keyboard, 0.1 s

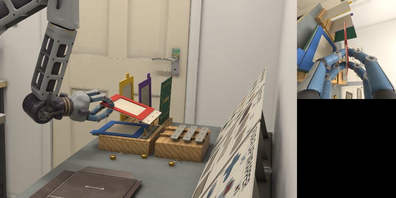R -127 338 1467, 73 10 67, 23 -97 -10, 0, tips 19 -6 145, 18 8 146, -18 8 146, -18 -7 145. Camera 1304, 1 21 98, 100 -4 0

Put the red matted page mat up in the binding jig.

> a3 f6 l1
